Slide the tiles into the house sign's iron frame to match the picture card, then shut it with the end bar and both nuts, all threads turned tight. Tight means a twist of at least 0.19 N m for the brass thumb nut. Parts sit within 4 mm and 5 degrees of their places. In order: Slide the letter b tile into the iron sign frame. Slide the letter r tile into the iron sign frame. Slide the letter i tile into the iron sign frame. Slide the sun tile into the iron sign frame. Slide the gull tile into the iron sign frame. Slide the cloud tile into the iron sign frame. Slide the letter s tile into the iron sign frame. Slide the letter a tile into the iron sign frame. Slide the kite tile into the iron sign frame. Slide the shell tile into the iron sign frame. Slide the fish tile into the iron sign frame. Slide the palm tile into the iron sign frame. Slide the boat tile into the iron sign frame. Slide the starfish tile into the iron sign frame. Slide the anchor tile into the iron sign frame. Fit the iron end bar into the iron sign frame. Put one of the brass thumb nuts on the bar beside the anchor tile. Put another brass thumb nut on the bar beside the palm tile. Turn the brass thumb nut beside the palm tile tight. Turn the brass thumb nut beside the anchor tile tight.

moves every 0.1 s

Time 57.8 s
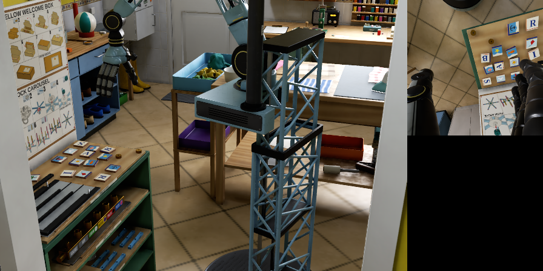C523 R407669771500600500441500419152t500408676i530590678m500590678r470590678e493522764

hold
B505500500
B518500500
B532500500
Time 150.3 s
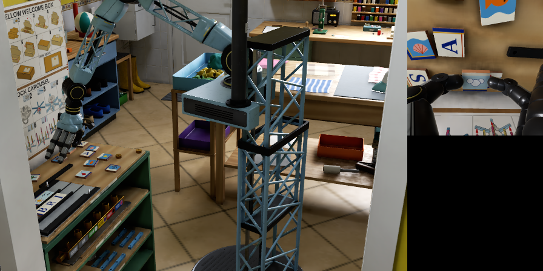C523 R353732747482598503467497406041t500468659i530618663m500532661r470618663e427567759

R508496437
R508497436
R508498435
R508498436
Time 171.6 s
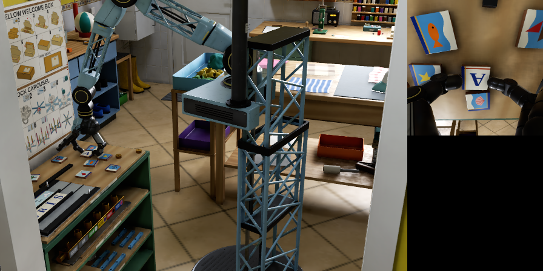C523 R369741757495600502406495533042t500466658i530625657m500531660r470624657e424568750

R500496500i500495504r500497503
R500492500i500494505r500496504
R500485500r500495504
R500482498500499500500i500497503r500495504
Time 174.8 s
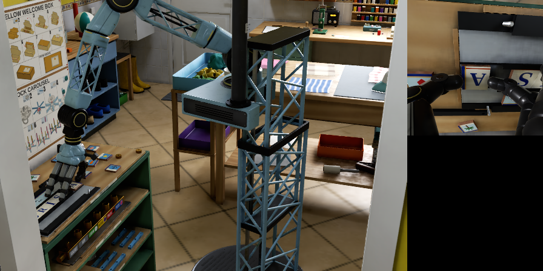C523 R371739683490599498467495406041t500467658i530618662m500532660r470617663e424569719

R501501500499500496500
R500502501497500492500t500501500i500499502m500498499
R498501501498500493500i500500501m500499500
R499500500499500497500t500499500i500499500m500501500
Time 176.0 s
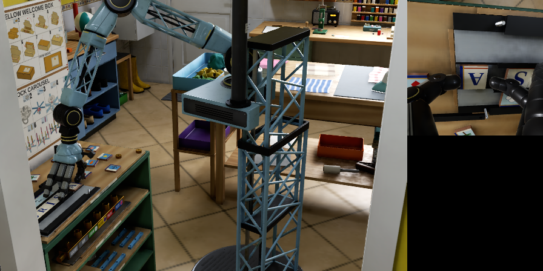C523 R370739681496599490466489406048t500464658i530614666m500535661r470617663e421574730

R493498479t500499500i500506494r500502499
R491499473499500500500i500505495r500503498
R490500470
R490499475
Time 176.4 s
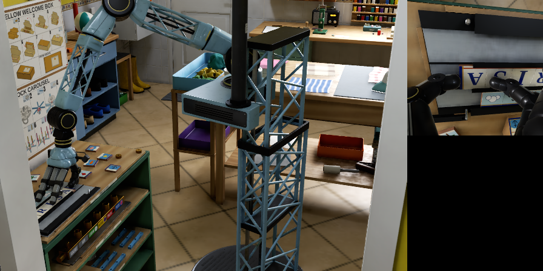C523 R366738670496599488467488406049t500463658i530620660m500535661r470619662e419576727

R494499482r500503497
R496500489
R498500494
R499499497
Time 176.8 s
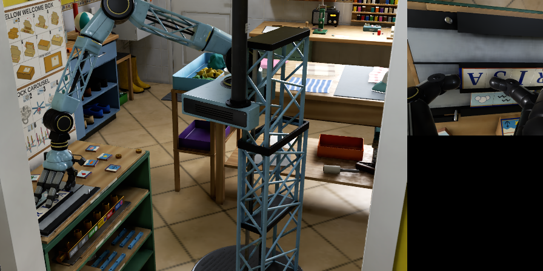C523 R364738665496599488467488407049t500462658i530621660m500535661r470619662e419578723

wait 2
R500500500
hold
R500498500
R500494500t500501500
R500489500
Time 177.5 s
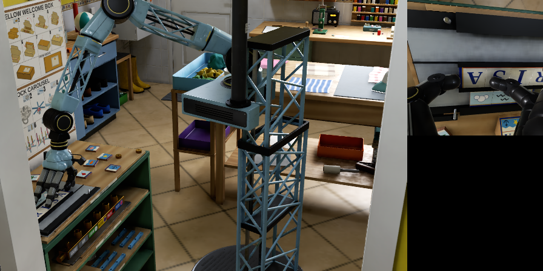C523 R364737665496599488467487407049t500462658i530621660m500535661r470618662e419578723

R500484500i500501500r500505496
R502484504i500502498
R504489514i500503498
R506495527501500499500r500504496
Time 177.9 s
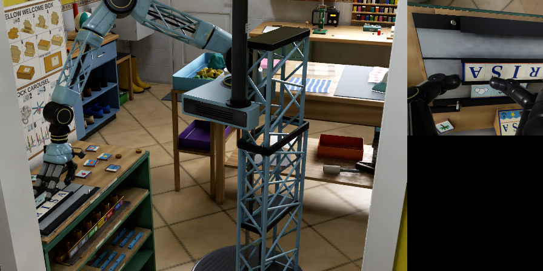C523 R365732667495599488467487407049t500463658i530622659m500535661r470622660e421573726

R509498541503500499500i500502498
R512499550504500499500r500503497
R513499553503500499500r500503497
R513501554503500498500
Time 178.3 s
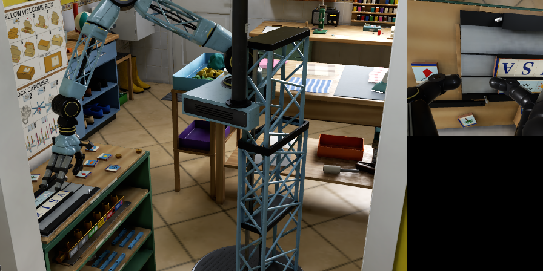C523 R369731687496600492467492406049t500463658i530624657m500535661r470621660e424568735

R512502554504500498500
R511502548504500498500r500503497
R509503537e503497520
R506502526502500499500e502499514
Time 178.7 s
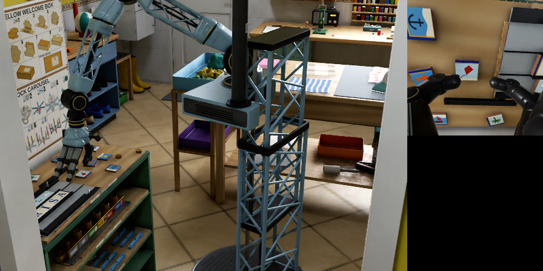C523 R374732707498600496467496406049t500463658i530624657m500535661r470620661e426565744

R503501513r500503497
hold
Rr500503497
Rr500506494
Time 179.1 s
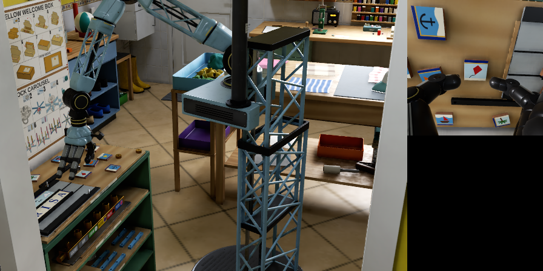C523 R375732710499600498467497406049t500463658i530624657m500535661r470618663e426565746

R500503500
R500510499500501500500
R500516499
R500516499
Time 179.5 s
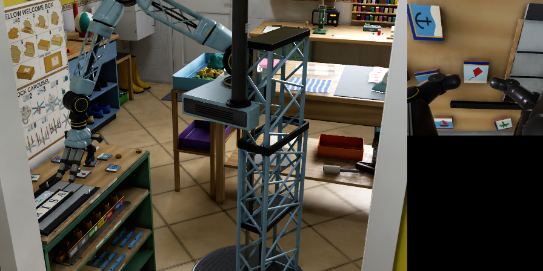C523 R375736710499600498466498406049t500463658i530624657m500535661r470619662e424567745

R500513500
R500510501
R501507501t500502499m500497499
Rt500504500m500495500
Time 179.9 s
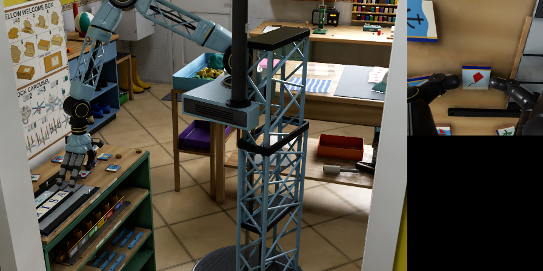C523 R375741710499600498466498406048t500463658i530624657m500535660r470619662e422571744

R500500500
Rt500503500m500499500
Rt500503500m500501500
Rt500506500
Rt500502499i500498502m500497499r500505496
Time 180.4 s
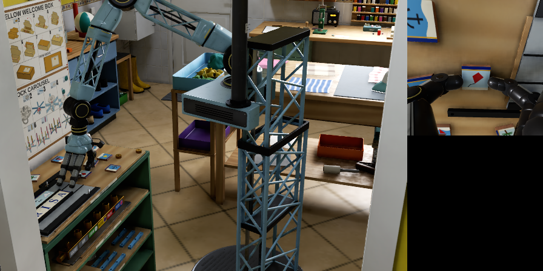C523 R375741710499600498466497406042t500468658i530624657m500533660r470619662e422571744

Ri500497503r500503497
R500499500r500502498
R500494500i500495504
R500489500i500495504r500502499
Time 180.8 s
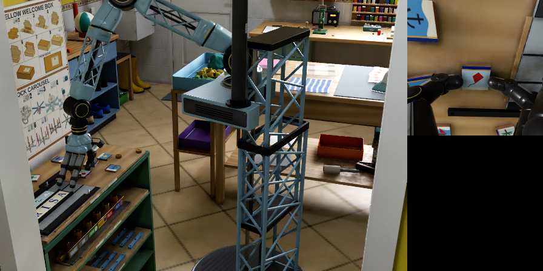C523 R375740710499600498466497406041t500467658i530621660m500532660r470618663e423570744

R501484500
R500484500500503500500
R498488498500511500500r500500499
R496493494500522500500i500499501r500498502
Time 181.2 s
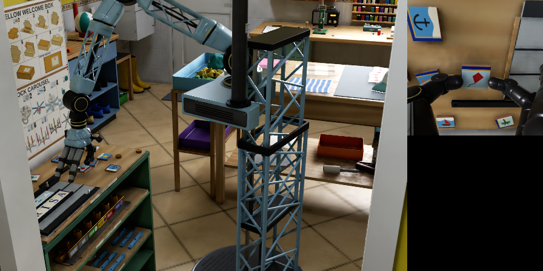C523 R374734709498600498460497409041t500467658i530617663m500532660r470620661e425566744

R494495491500533500500
R492495489500540500500
R492495489500545500500r500500499
R491495488500548500500
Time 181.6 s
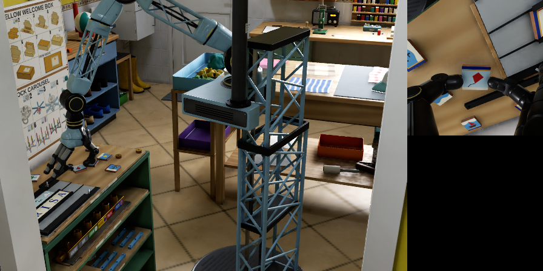C523 R371732705498600499417497444041t500467658i530617663m500532660r470618663e426563732

R491496487500549500500
R491497487500549500500
R491497488500548501500
R491497488500548501500
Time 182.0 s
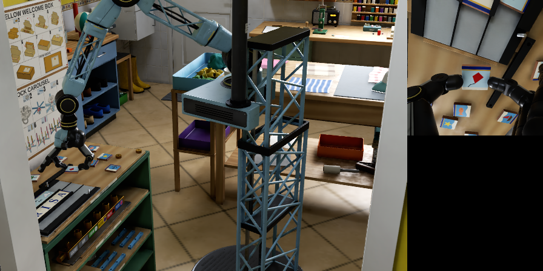C523 R367731700497600500401497514041t500467658i530617664m500532660r470614666e428563717

R491498487500549500500
R490499487500549500500
R491500488501548500500
R491499488501548501500
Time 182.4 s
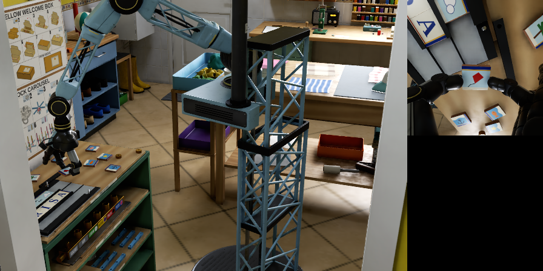C523 R363730695499600502436498577041t500467658i530617664m500532660r470614666e430566702

R491500488500548501500
R491501488500548501500
R491501489500545501500
R493501489500540500500
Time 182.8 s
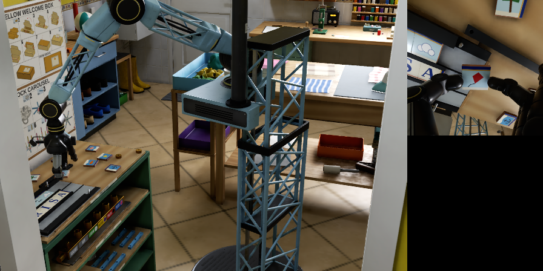C523 R359731690500600503501497600041t500467658i530617664m500532660r470614666e432571688

R494501492500530500500
R496501496500520501500
R498500498500509501500
hold
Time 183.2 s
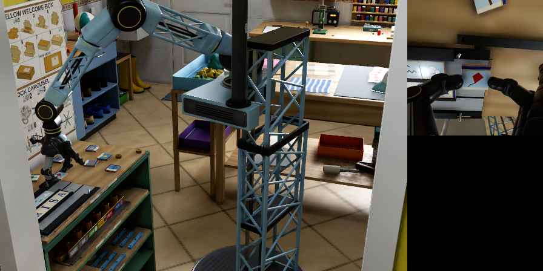C523 R357731687500600503533497594041t500467658i530617664m500532660r470614666e433574682

hold
R501500500500500500500
hold
hold
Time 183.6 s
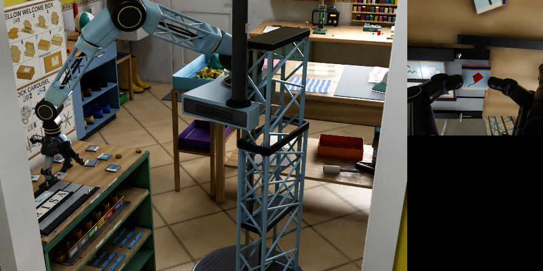C523 R357731687500600503533497594041t500467658i530617664m500532660r470614666e433574682

R501508501501500502500
R502517501502501504500
R503518500502501505500
R501513500501500504500r500506495
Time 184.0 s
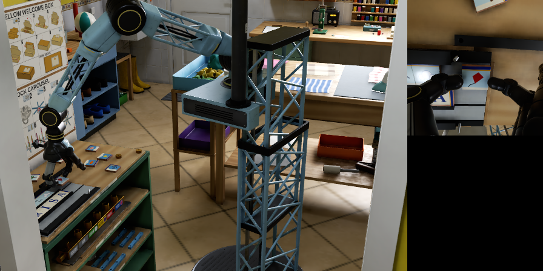C523 R358737687495600505534497594041t500467658i530617664m500532660r470614666e433577680

R501508501
R501505501i500501499
R500502500r500506495
hold
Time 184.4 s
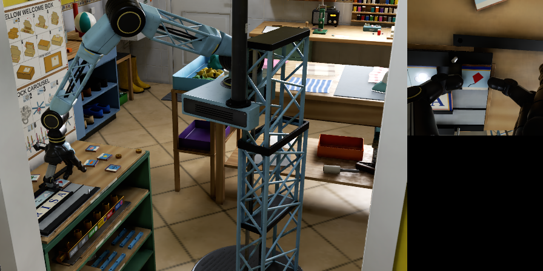C523 R358739687494600505534497594041t500467658i530617663m500532660r470616665e432578679

R502500500
R503500500
R501500500499500497500
R499501500498500493500t500501500m500498500r500503498
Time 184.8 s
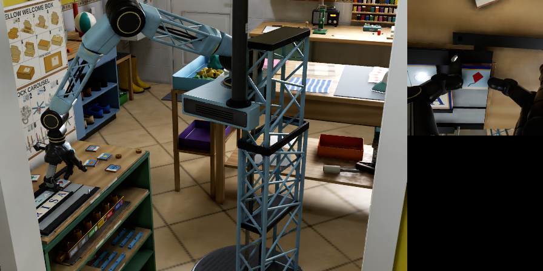C523 R359739687497600504534497594041t500467658i530617663m500532660r470617664e432578680

Rm500499500r500501499
R499500499499500498500t500499500m500501500r500499500
Rr500499501
Rt500498500m500502500
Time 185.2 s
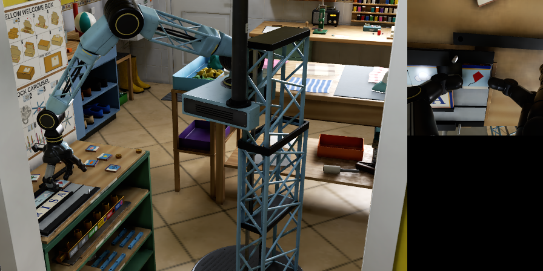C523 R358739687500600503534497594043t500467658i530617663m500533660r470617663e430580681

Rt500496500i500502499m500503501r500502498
Ri500504497m500502500r500504497
Ri500505496r500505495
R500499498498500500500i500504496r500505496
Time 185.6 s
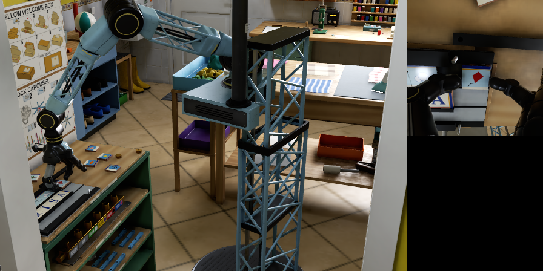C523 R358739687500600503534497594048t500464658i530622660m500535660r470618663e430580681

R497499494494500502500r500505496
R494498487492500503500i500502498r500505496
R490498477r500505495
R488499466
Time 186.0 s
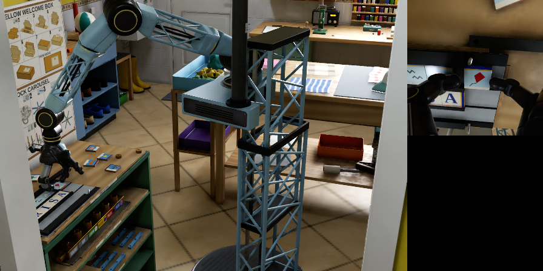C523 R355739679498600495534506594048t500463658i530624657m500535660r470623659e429579686

R487500460r500502498
R488500465
R490499474
R494500482
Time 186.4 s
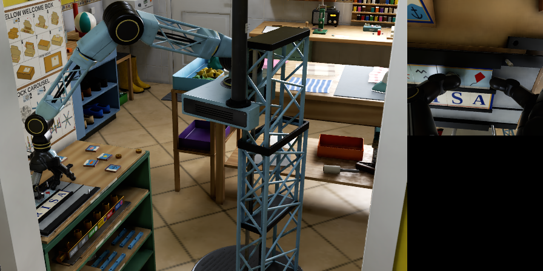C523 R350739666498600495534505594049t500463658i530624657m500535660r470624657e430585677

R497500491499500501500
Rm500499500
hold
hold
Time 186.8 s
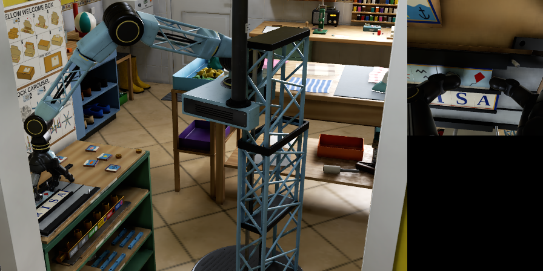C523 R350739665498600495534506594049t500463658i530624657m500535660r470624657e430585677

R500495501
R500490501
R500485501
R501484502
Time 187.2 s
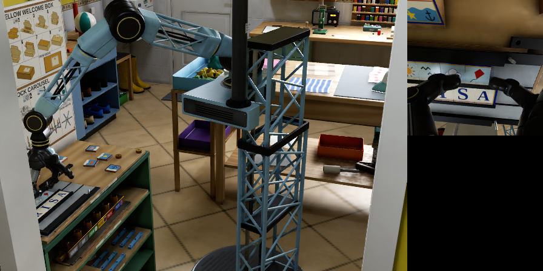C523 R350734665497600494534506594048t500463658i530624657m500535660r470624657e431583677

R503488510
R504493521501499499500
R507498536501498499500
R509499546501498499500
